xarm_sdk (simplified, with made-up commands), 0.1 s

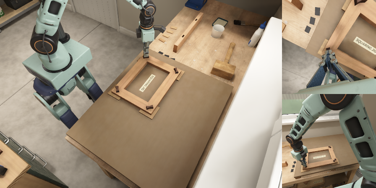R 339 346 93, 0 0 -100, 71 -71 0, 0. Base. Camera 754 -329 864, -31 46 -83, 83 55 0
arm.set_servo_cartesian([339.3, 345.5, 93.0, 179.8, 0.0, 45.0])
arm.set_gripper_position(0)
base.move(0.0, 0.0, 0.0)

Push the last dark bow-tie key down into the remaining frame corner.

arm.set_servo_cartesian([338.9, 345.2, 94.5, 179.9, 0.2, 45.0])
arm.set_gripper_position(246)
base.move(0.0, -0.2, 0.0)
